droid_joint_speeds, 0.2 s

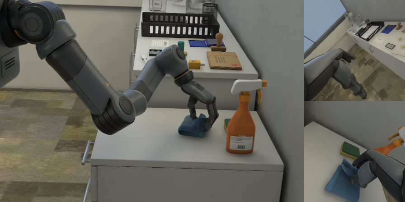R joints -5 38 13 98 2 -101 89, 392 -616 43, 0 1 -100, -21 -98 -1, 26, tips 17 26 124, 25 69 125, 6 68 125, -15 69 121. L joints 119 31 -71 54 -96 90 -131, 600 -89 500, 0 0 -100, -100 0 0, 96, tips 17 13 122, 29 -106 123, 6 -107 125, -18 -107 121. Torso joints 453. Camera -1107 -694 654, 93 15 -35, 17 -99 3

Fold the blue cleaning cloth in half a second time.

[0.02, 0.13, 0.04, 0.09, 0.13, -0.14, -0.02, 0.67, -0.002, 0.015, 0.001, 0.002, -0.010, 0.001, 0.000, 0.000, 0.000, 0.000, 0.000, 0.000, 0.01, -0.01, 0.00, -0.02, 0.00, 0.00, -0.01, 0.00, 0.000, 0.000, 0.000, 0.000, 0.000, 0.000, 0.000, 0.000, 0.000, 0.000, 0.000, 0.000, -0.003]
